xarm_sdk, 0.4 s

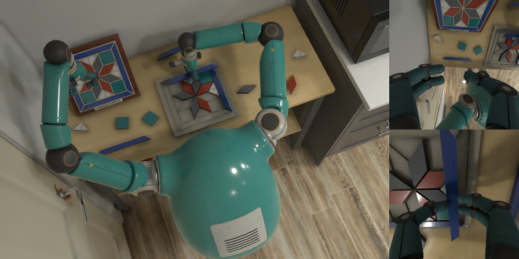R 483 -66 56, 0 0 -100, 100 2 0, 14, tips 0 -18 130, 12 13 131, -12 13 131. L 395 330 368, 0 0 -100, 0 -100 0, 32, tips 0 25 129, 12 -24 131, -12 -24 131. Base. Camera -371 125 1649, 36 -7 -93, -34 -94 -6
right.set_servo_cartesian([482.7, -65.8, 55.8, 180.0, -0.2, 91.4])
right.set_gripper_position(95)
right.move_thumb(0.0, -18.2, 130.0)
right.move_index(11.5, 13.1, 131.1)
right.move_middle(-11.5, 13.1, 131.1)
left.set_servo_cartesian([395.3, 329.7, 368.0, 179.8, -0.3, 0.0])
left.set_gripper_position(217)
left.move_thumb(0.0, 25.3, 129.4)
left.move_index(11.5, -24.0, 130.7)
left.move_middle(-11.5, -24.0, 130.7)
base.move(0.0, 0.0, 0.0)

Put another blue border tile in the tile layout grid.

right.set_servo_cartesian([375.2, -55.3, 55.6, 180.5, 0.0, 90.6])
right.set_gripper_position(0)
right.move_thumb(0.0, -14.8, 128.6)
right.move_index(11.5, 10.1, 129.7)
right.move_middle(-11.5, 10.0, 129.7)
left.set_servo_cartesian([395.2, 329.7, 368.0, 179.8, -0.3, 0.0])
left.set_gripper_position(215)
left.move_thumb(0.0, 25.3, 129.6)
left.move_index(11.5, -23.9, 130.8)
left.move_middle(-11.5, -23.9, 130.8)
